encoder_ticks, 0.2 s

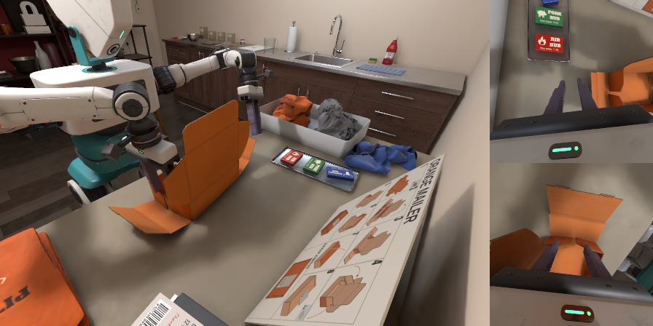R joints 116 29 -106 91 -65 81 -36, 477 -102 83, 0 11 -99, -100 -7 -1, 64. L joints 128 73 -114 111 -79 72 -132, 486 315 104, 37 -22 -90, 14 -95 28, 30. Torso joints 208. Base. Camera 904 -347 495, -48 67 -57, 81 59 2
3365,2380,840,3089,1314,2975,1636,64,3502,2876,749,3309,1153,2872,546,30,208,0,0,2048

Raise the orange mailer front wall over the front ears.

3358,2379,834,3091,1310,2970,1637,64,3447,2882,734,3319,1103,2806,506,30,208,0,0,2048
